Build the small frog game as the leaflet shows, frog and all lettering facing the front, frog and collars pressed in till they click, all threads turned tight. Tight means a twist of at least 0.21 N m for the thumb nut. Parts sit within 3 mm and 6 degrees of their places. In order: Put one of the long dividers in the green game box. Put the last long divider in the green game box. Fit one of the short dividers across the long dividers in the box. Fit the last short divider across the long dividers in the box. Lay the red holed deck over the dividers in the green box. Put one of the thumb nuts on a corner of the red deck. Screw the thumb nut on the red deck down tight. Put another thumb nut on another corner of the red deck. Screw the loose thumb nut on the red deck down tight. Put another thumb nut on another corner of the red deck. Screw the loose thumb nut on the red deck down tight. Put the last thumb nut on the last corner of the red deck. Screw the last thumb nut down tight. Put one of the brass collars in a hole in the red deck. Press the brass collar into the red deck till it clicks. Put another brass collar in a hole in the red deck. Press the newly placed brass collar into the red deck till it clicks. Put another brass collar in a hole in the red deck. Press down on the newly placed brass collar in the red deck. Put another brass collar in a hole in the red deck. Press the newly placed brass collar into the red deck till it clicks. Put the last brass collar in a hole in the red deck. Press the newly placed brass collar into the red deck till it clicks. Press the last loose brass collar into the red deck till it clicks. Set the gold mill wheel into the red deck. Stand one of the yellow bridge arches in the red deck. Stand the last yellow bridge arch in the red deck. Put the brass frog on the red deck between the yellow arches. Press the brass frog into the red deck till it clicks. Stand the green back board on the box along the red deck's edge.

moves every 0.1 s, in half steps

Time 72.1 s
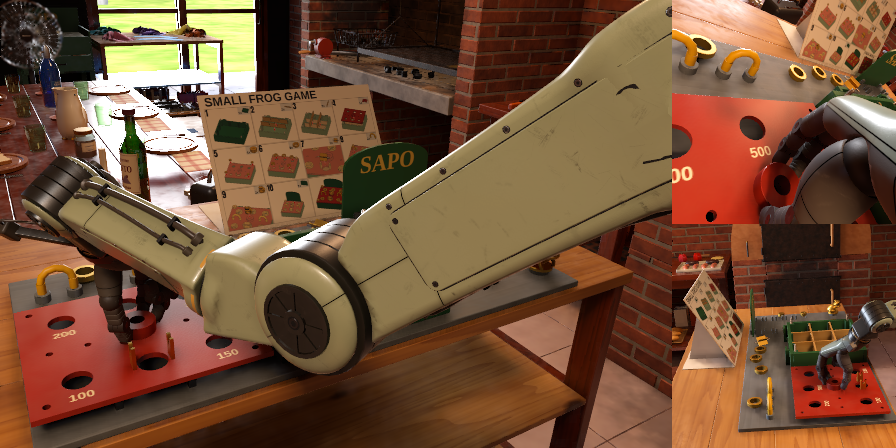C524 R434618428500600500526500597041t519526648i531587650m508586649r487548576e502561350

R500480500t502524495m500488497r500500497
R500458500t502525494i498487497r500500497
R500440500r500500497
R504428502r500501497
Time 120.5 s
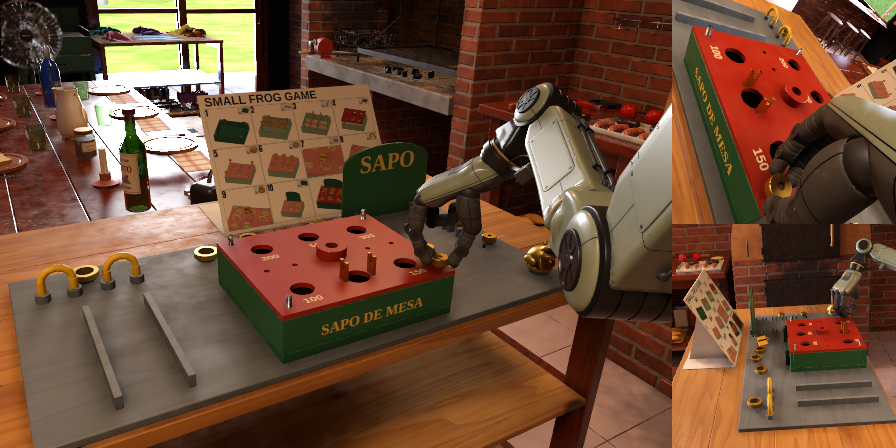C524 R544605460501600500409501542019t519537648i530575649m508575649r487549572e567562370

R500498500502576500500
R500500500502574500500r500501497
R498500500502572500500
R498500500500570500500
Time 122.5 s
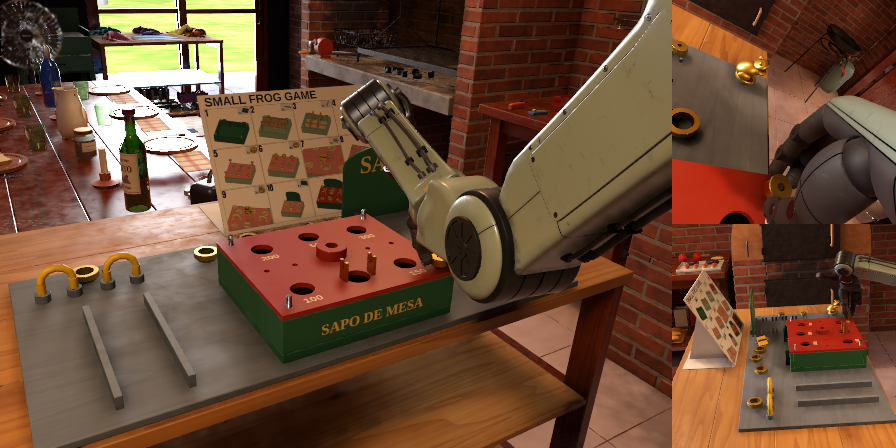C524 R543605460500600501600500509019t519536648i530574649m507574649r487551567e541558371

R502498500498502500500
hold
hold
R502498500498498500500t502509498i500496499m500497499
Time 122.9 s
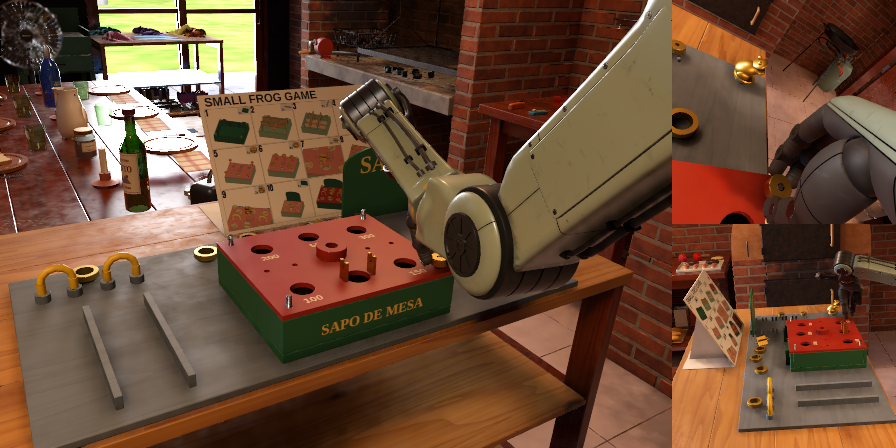C524 R543605460500600501600499509019t519536648i530574649m507574649r487551567e541557372

R502498500498490500500t501503500i500499500m500499500
R502498500500462502500t500499500i500501500m500501500
R502500500500436502500
R502500498500424500500i500501500m500501500
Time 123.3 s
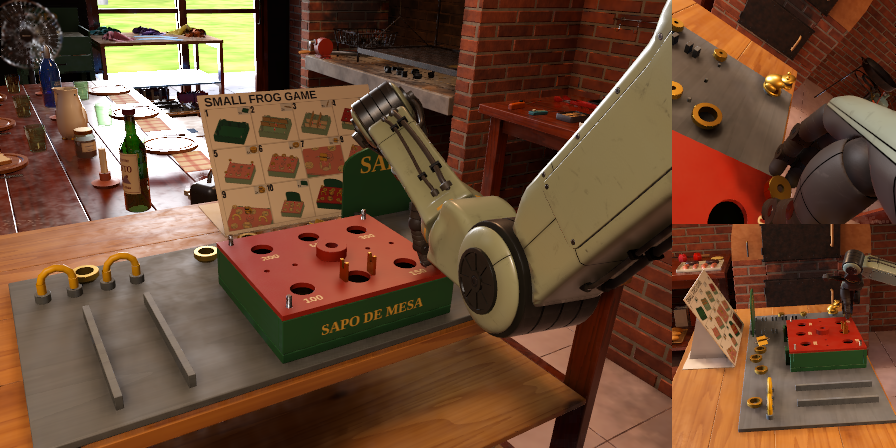C524 R544604460500600500591500542023t520533649i531576650m507575650r487551567e544563365

R500500498500420500500t499500500i500502500m500501500
R500502500500420500500t499499500i500503500m500503500
R500502500500424500500t499498500
R500502500502426500500t500499499
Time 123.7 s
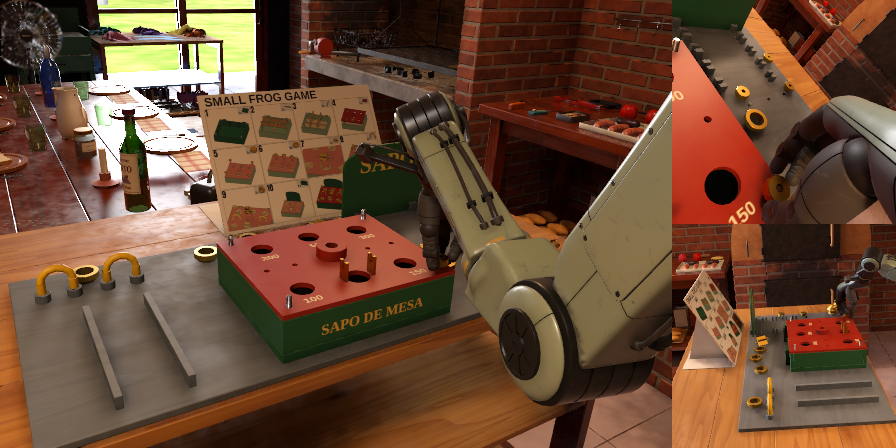C524 R544604460501600500552500586027t519532648i531578650m507578650r487551567e551571353

R500502498502428502500i500501500m500501500r500499501
R500502498500432502500t501500500i500501500m500502500r500498506
R500502500500432502500i500502500m501503500r500497508
R500502500500432502500r500498508
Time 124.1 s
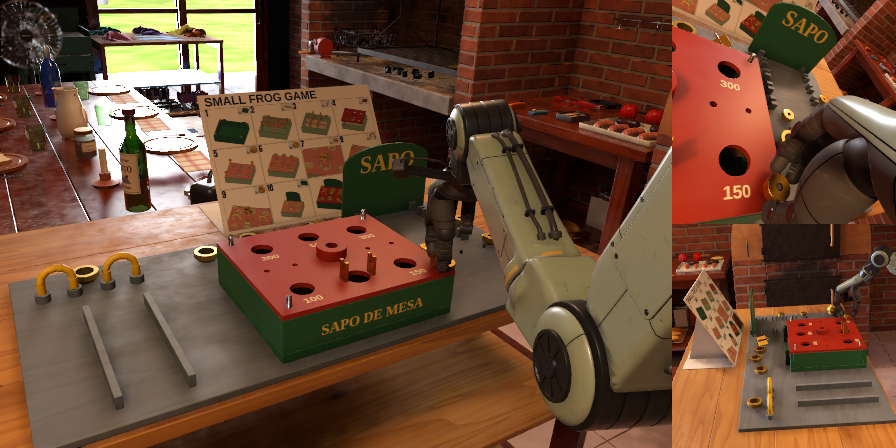C524 R544604460501600500501500600029t519532648i531580650m508580650r487548574e557573349

R500500500500434502500r500500506
R500500500500434502500r500501504
R498500500500434502500
R498502500500432502500
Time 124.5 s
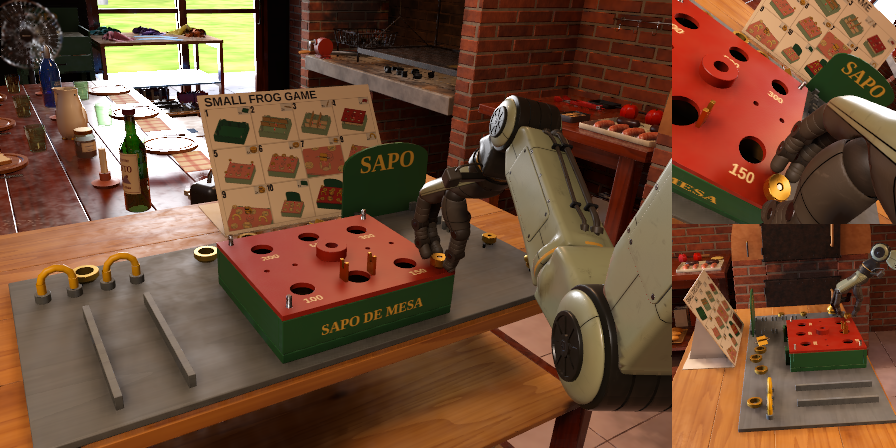C524 R544604460501600501452500588030t520532648i531581650m508581650r487549579e562572352

R500502500498430502500r500500501
R500500500498428502500
R500500502498426502500
R500500500498424502500
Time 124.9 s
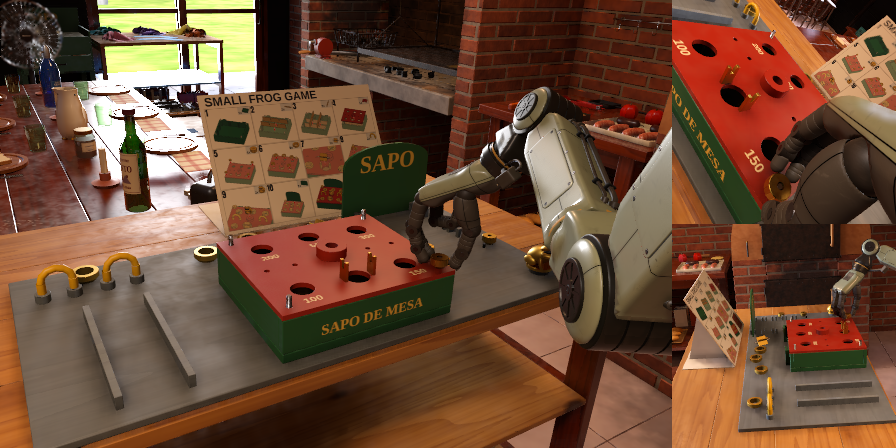C524 R544605460501600501413500549030t520532648i531581650m508581650r487549580e566566363

R500498500498422502500
R500498500498424502500
R498498500498426502500
R498498500498430500500
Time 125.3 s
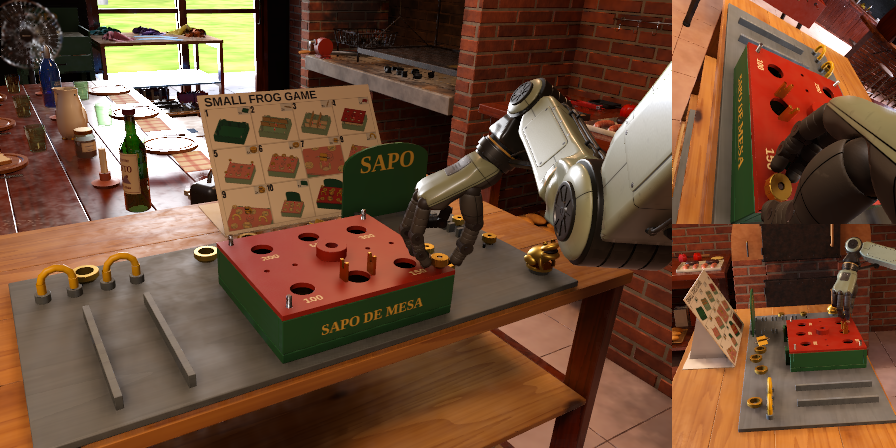C524 R544605460500600501400500494030t520532648i531581650m508581650r487549580e568554379

R500498500498438500500
R500498498498446500500
R498498498500448500500
R498498500500460500500
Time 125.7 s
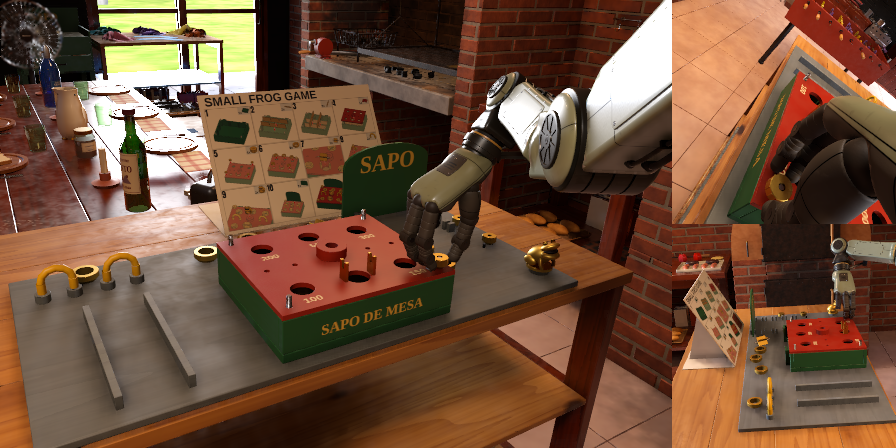C524 R544605460500600501411500453030t520532648i531581650m508581650r487549580e566540392

R500498500498482500500
hold
hold
hold
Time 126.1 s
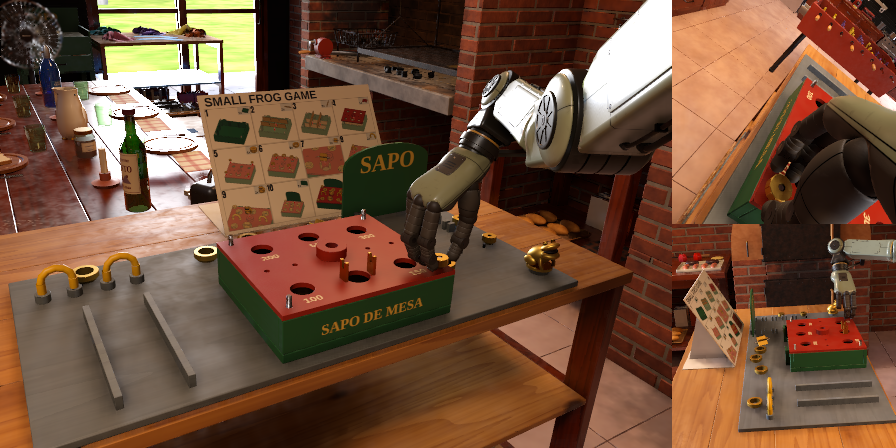C524 R544604460500600500414500450030t520532648i531581650m508581650r487549580e565536395

R500500500500502500500t500502500i500498500m500497500
R498502502500504500500t500504500i500496500m500495500
Rm500495500
R500500500500504500500t500503500i500496500m500495500
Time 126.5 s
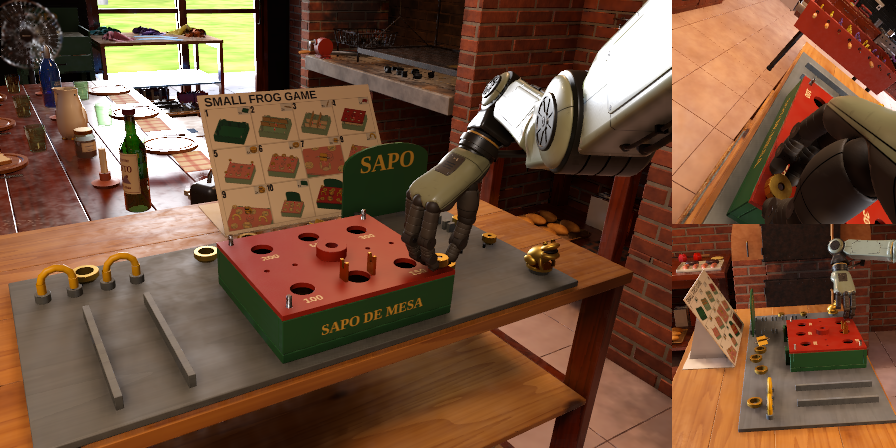C524 R544605460500600500412500452023t520534648i531577650m508576650r487549580e565536395

Rt500498500i500496500m500495500
R500500498500508500500i500496500m499500500
R500500500500526500500t500504499i499500500m500498499
R502500500502546500500t501510498i499498499m500496498r500500497
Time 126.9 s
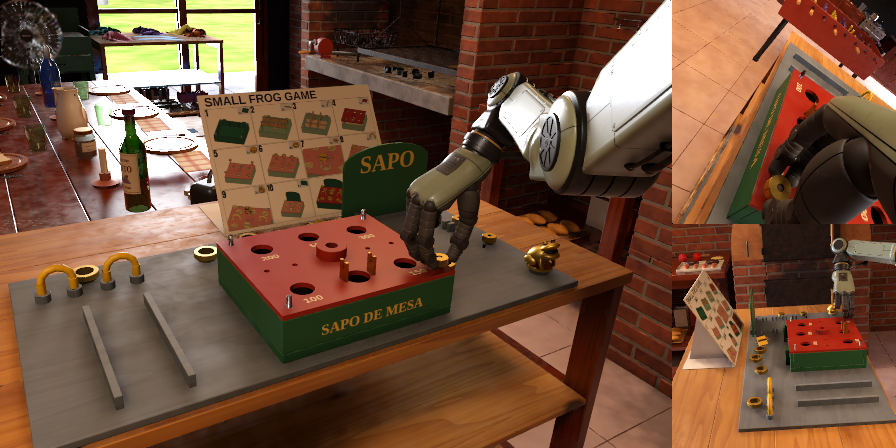C524 R543605460500600500406500465022t519534648i531576650m508575650r487549580e566540392

R502500500502554500500t501514497i499496498m500494497
R502500498500558500500t502512498i499494498r500500496
R500500500500566500500i499493498m499493497r500500497
R500500500500572500500r500500497
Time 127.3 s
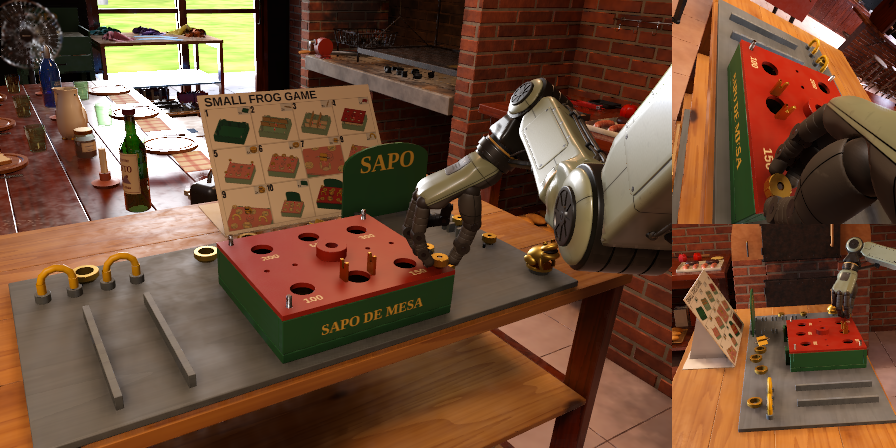C524 R544605460501600500401501513020t519536649i530575650m508574649r487549575e568555379

R500500498502576500500t502511497m500494498r500500497
R500500498502578500500r500500497
R500500500502576500500r500501497
R500500500502574500500r500501497
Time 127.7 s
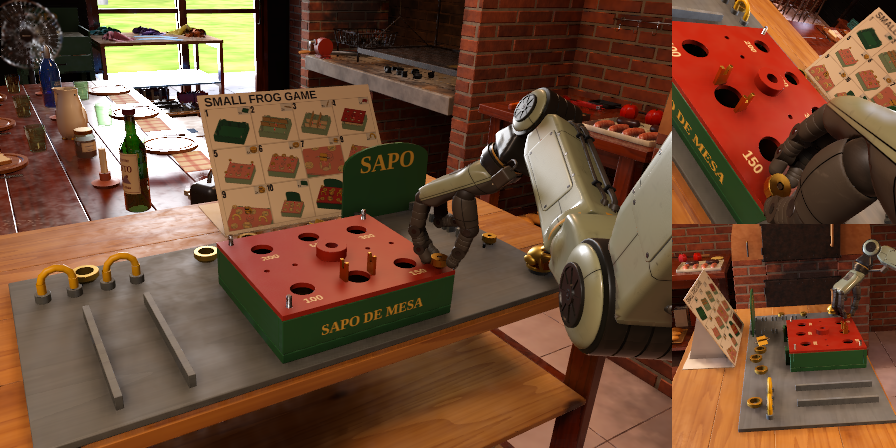C524 R544605460500600500420500560019t519536648i531575650m508574649r487549571e566567362

R498500500500572500500
R498500500500570500500r500501497
R500500500502566500500
R500500500502564498500
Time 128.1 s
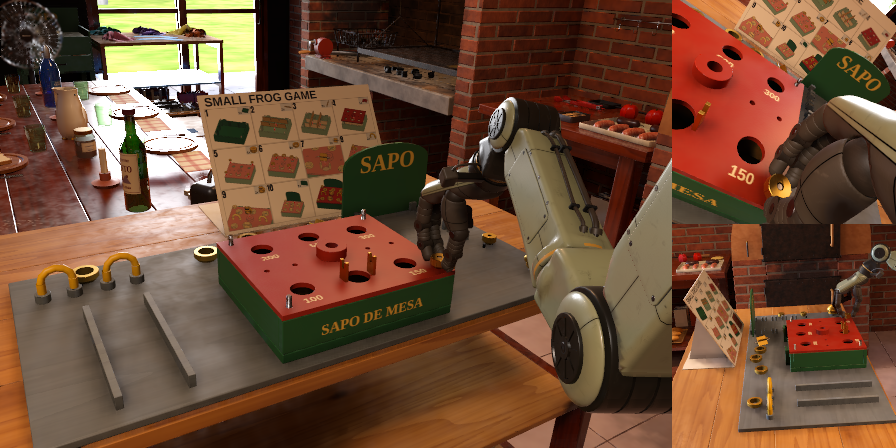C524 R544605460500600500468500595019t519536648i531575650m508574649r487551568e562572352

R498500500500566498500
R498500500500566500500
R500500502500564500500
R500500502500566498500
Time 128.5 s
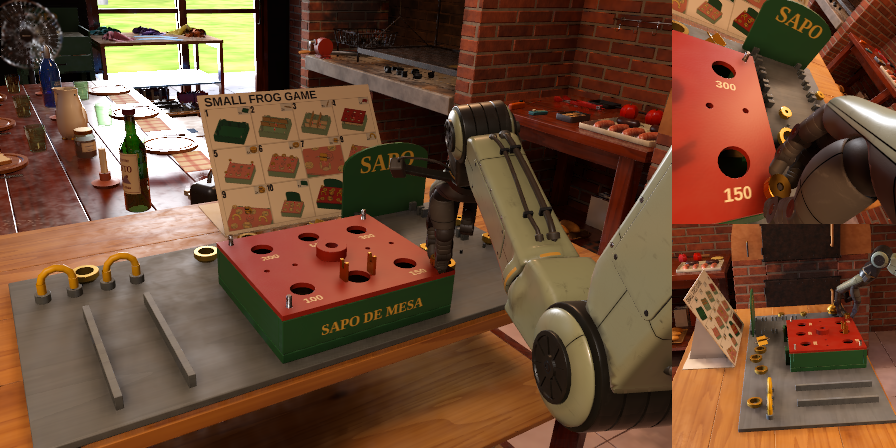C524 R544605460499600500512500599020t519536648i531575650m508573649r487551567e557574348

R500500500500568498500
R500500502500568498500
R500500502498570500500
R500500502498574500500t503512497i499495499m499496499r499501500
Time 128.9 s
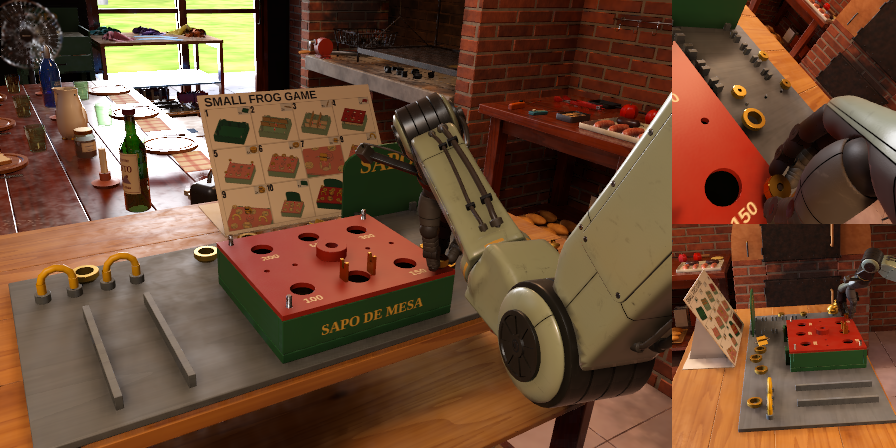C524 R544605460499600501566500575019t519535648i530574649m508573649r487551567e551571353

R500500502498576498500
R500500502498578498500
R500500502498580500500
R500500502498578500500
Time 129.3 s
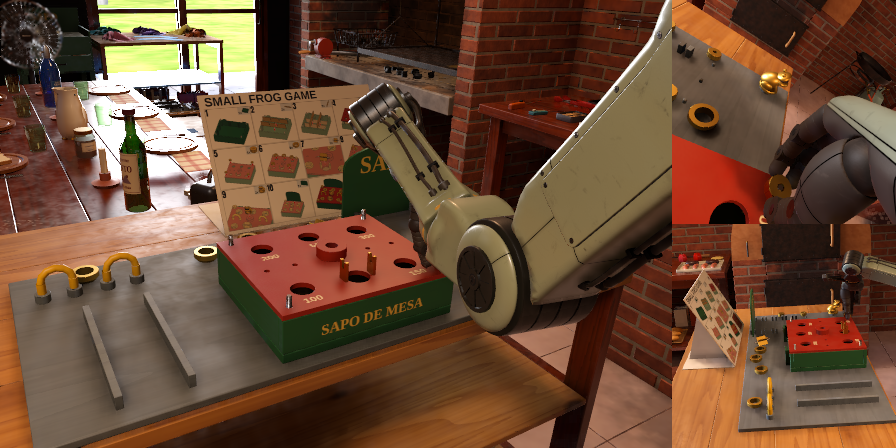C524 R543605460500600501597500524019t518535648i530574650m507573650r486552567e543563366

R502500500498550500500
R502498500
hold
R502500500498500500500
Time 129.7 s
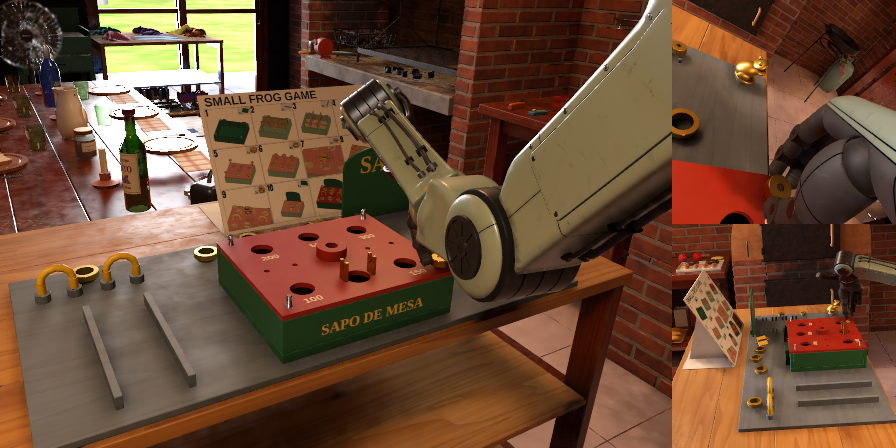C524 R543605460500600501600500509019t518535648i530574650m507573650r486552567e541558371

hold
Rt503510498i500496499
Rt501504499i500498499m500499499
R502500500498494500500t500499500i500501500m500501500
R502500502498466500500
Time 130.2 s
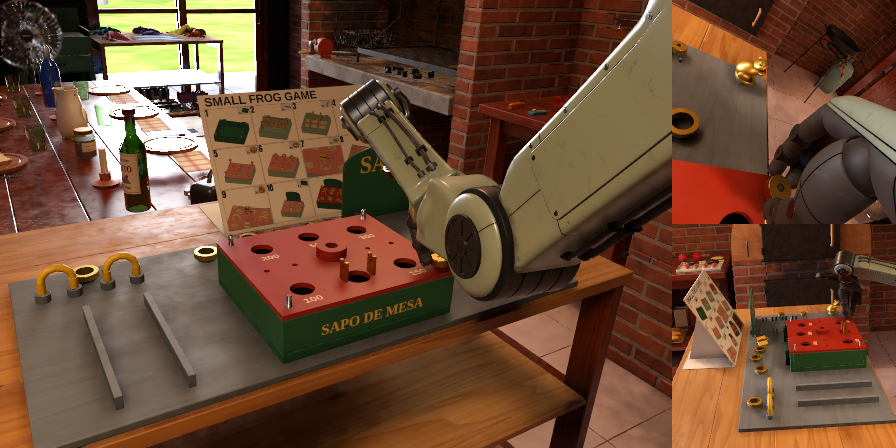C524 R544605460501600501599499511021t518534649i531575650m507574650r486552567e541558371

R500500502498436502500i500501500m500501500
R500500498500424502500t501500500i500502500m500501500
R501500496502422500500t500498500i500503500m500503500
R500502498500420500500t500496500i500504500m500504500
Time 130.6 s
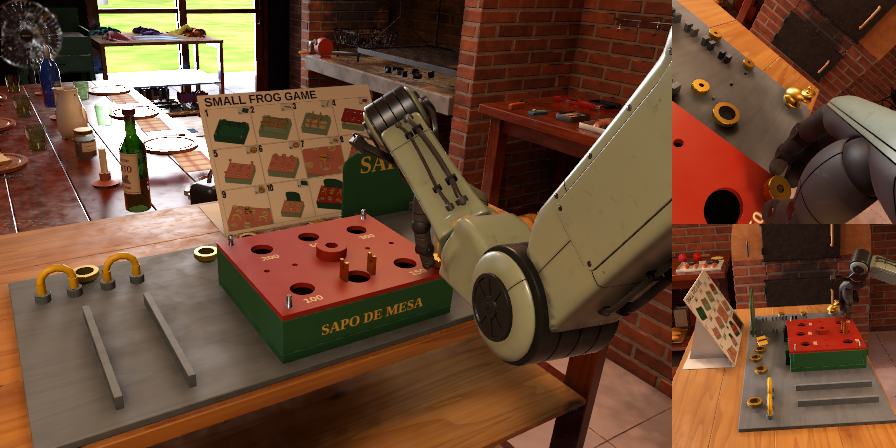C524 R544604460500600500584500554024t519533649i531576650m507575650r486552567e547568359

R500502500500422500500m500503500
R500502500502426500500t500499500i500502500m500503500r500498504
R500502500502430500500t501502500r500499506
R500500498500432502500i500501500m501501500r501499506
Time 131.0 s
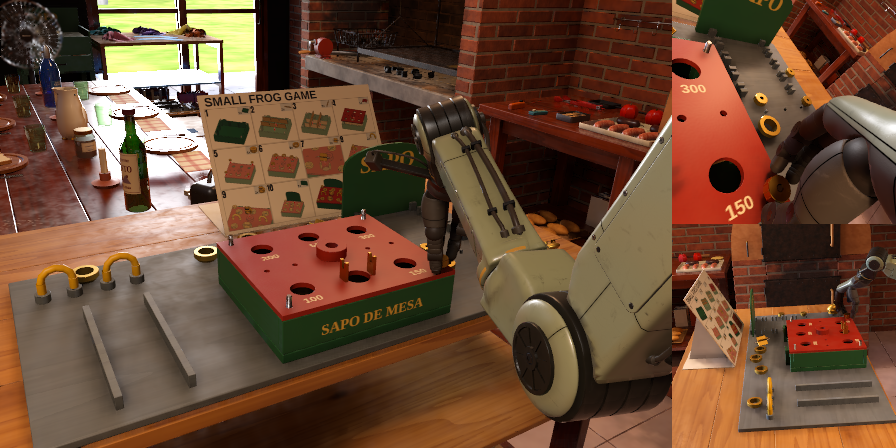C524 R544605460501600500535499594031t519530649i531580650m507580650r486550571e554573350

R500500498500432502500r501499507
R500502500500432502500
R500502500500434502500r500499504
R500500500500434502500r500499502
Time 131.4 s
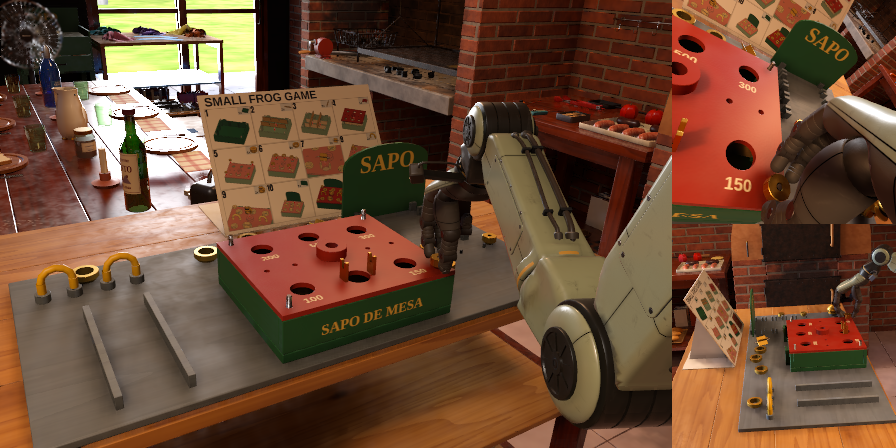C524 R544605460501600500484500599030t519532649i531581650m508580650r487549578e559573349

R498500500500434502500
R498500500498432502500r500500501
R500500500498430502500
R500500502498428502500
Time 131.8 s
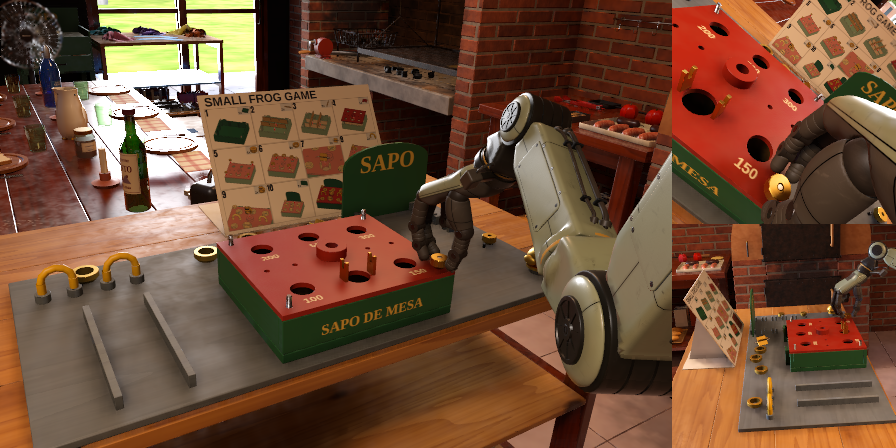C524 R544605460501600501437500578030t519532649i531581650m508580650r487548580e564570357

R500500500498426502500
R500500500498424502500
R500500500498422502500
R500498500498422502500
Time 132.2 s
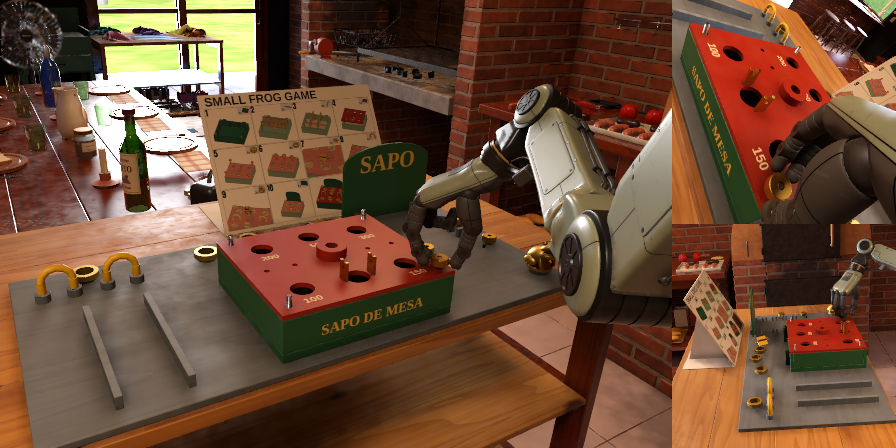C524 R544605460501600501405500530030t519532649i531581650m508580650r487549580e567561371

R500498500498424502500
R498498500498430500500
R498498500498438500500
R498496498498444500500
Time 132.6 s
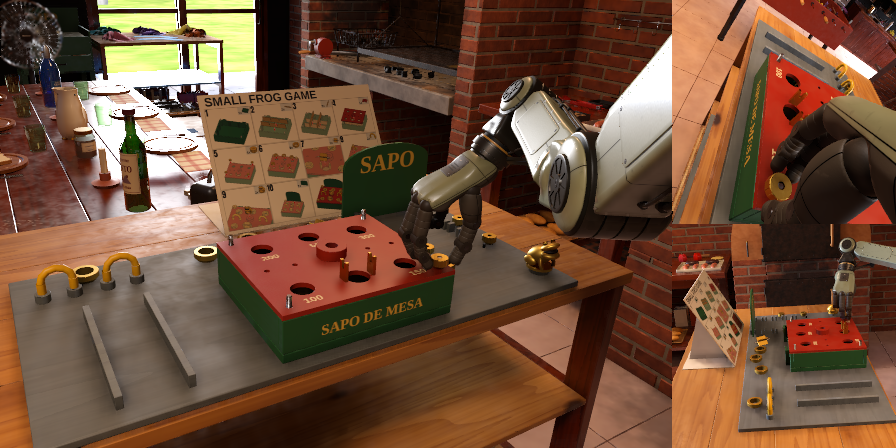C524 R544605460500600501403500477030t519532649i531581650m508580650r487549580e567547386

R500496498498448500500
R500498500500460500500
R500498500500480500500
hold
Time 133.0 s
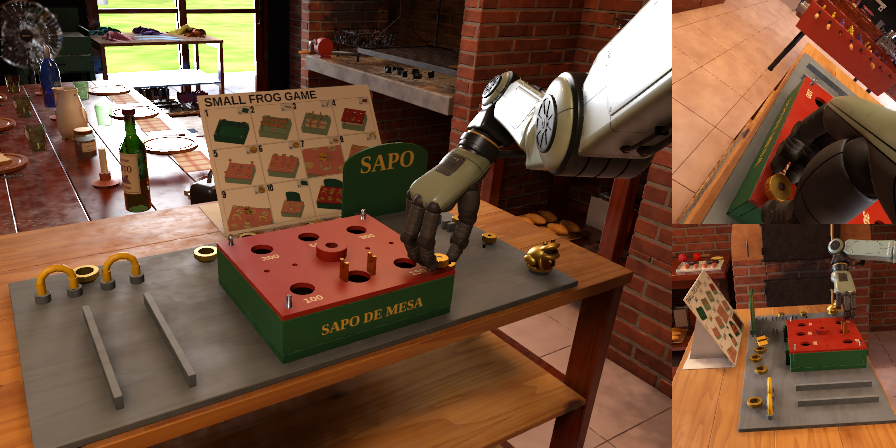C524 R544605460500600500414500450030t519532649i531581650m508580650r487549580e565536395

hold
hold
R498502500500502500500t500503500i500497500m500497500
R498502500500504500500t500505500i500496500m500495500
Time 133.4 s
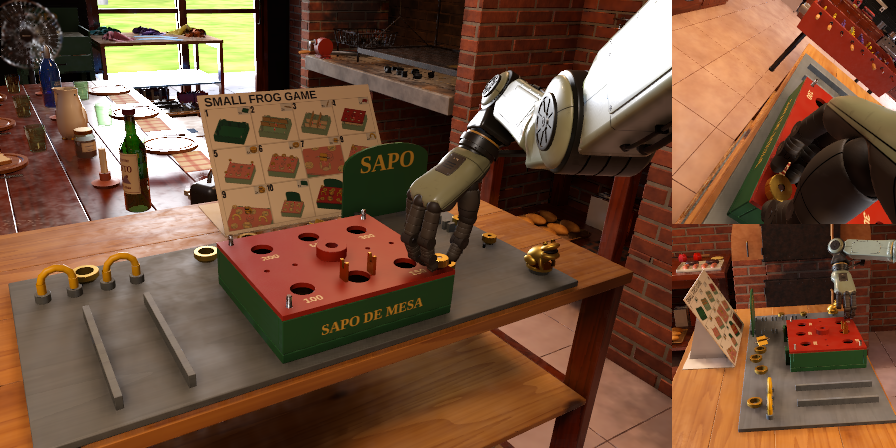C524 R544605460500600500413500450029t519532649i531580650m508580650r487549580e565536395

R500500500500504500500t500505500i500495500m500495500
R500500500500504500500t500499500i500495500m500495500
R500500500500504500500t500499500i500495500m500499500
R500500500500508500500t500502500i500500499
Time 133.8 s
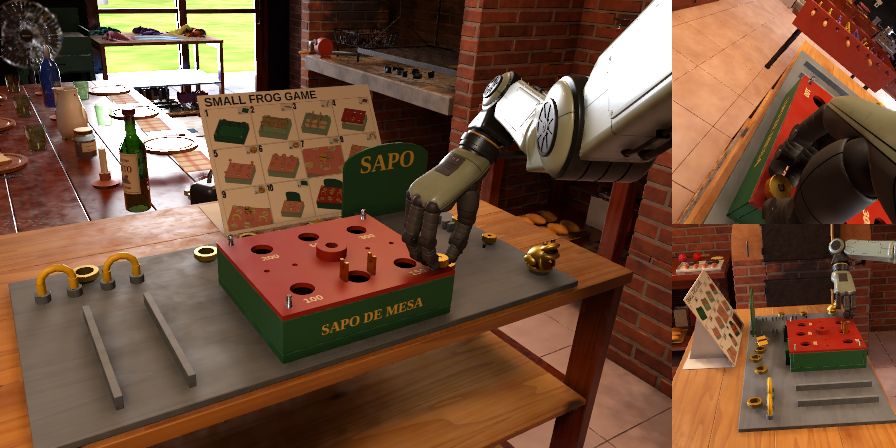C524 R543605460500600500412500453022t519533649i531575650m508575650r487549580e565537394

R500500500500526500500t501508498i500499499m500497498r500500499
R502500500500546500500t501511498i499497499m500495498r500500496
R502500498500554500500t501508498m500496499
R500500498500558500500t501509498i499495499m499495499r500500496
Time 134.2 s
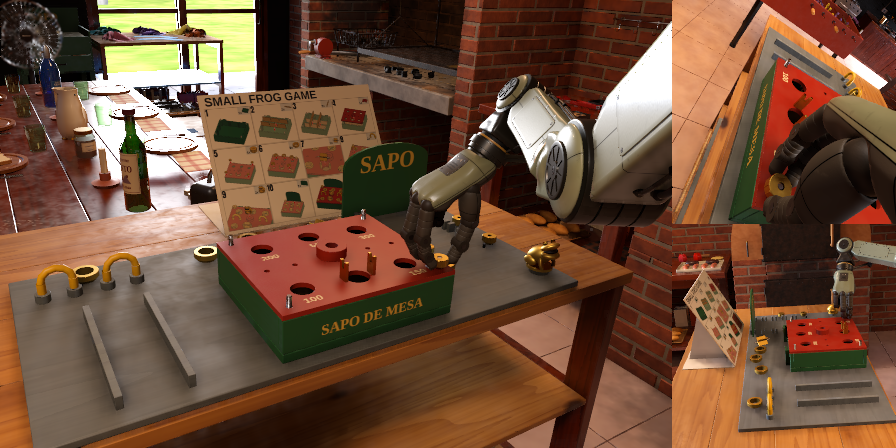C524 R544605460500600500402500481020t519536649i531575650m508575650r487549576e567548385

R500502500502566500500t501510497i499494498m499494497r500500497
R500502500502572500500t502512497r500500497
R500500498500576500500r500500497
R500500500500578500500r500501497
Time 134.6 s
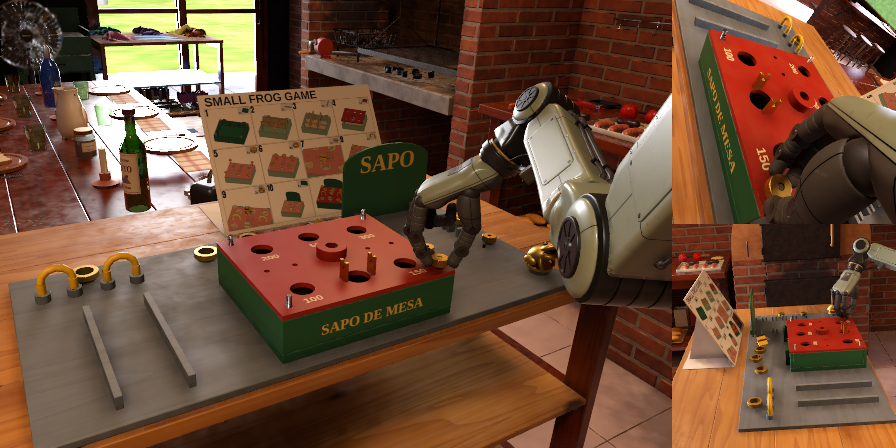C524 R544605460501600500406501534019t519536649i531575649m508574649r487549573e567561370

R500500500502578500500m500494498r500501497
R500500500502574500500r500501497
R500500500502570500500
R500500500502570500500t501512497r500501498
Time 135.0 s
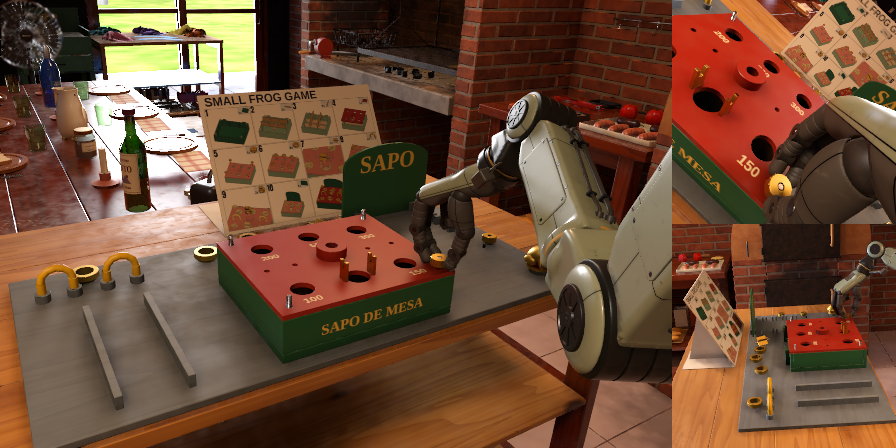C524 R544605460500600500440500580019t519536649i531575649m508574649r487550569e564570356

R498500500502568498500
R500500500500566498500
R500500500500566500500
R500500500500564498500
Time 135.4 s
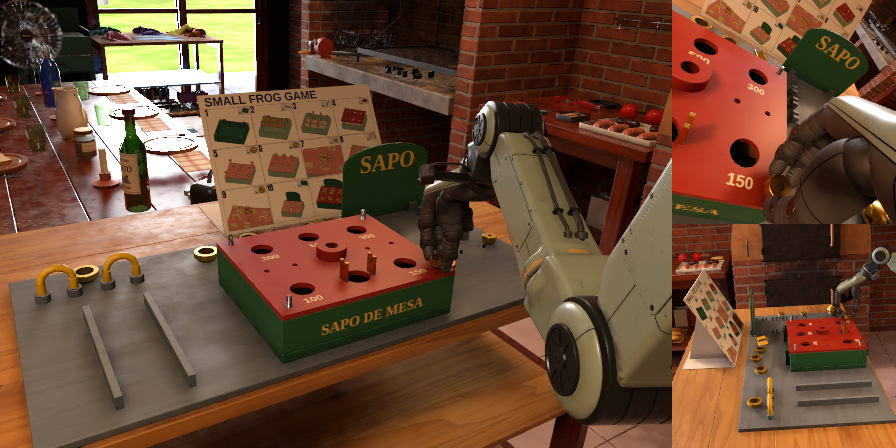C524 R544605460500600500481500598019t519536649i531575649m508574650r487551568e559573349

R500500500500564498500
R500500502500566500500
R500500502500568500500
R500500500500568498500
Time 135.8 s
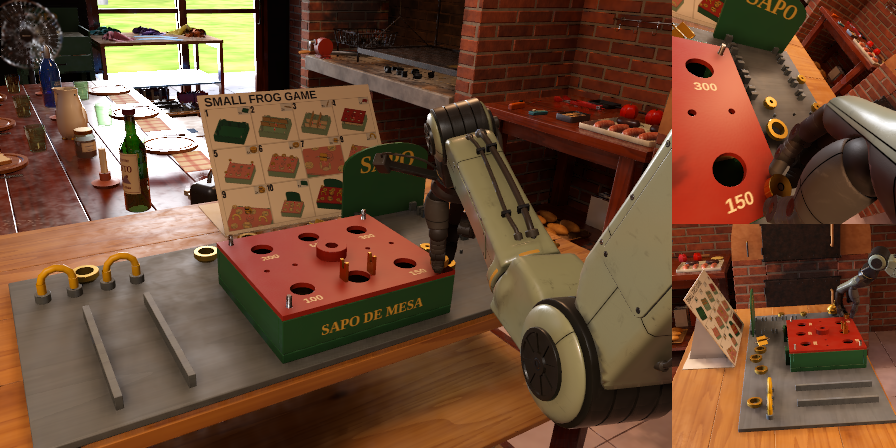C524 R544605460499600500538500593019t519536649i531575649m508574649r487551568e554573350

R500500500500570498500
R500500502498574500500
R500500502498576500500
R500500502498578498500
